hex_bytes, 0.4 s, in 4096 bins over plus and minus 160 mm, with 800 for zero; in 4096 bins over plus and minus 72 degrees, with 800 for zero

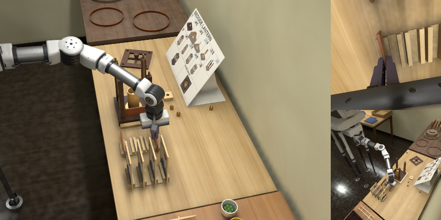R -17 1220 1092, 1 100 -1, -97 1 -24, 4. Base. Camera 1275, 2 70 71, 100 -2 0

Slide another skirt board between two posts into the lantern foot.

8078066DD800800800FFF800800800
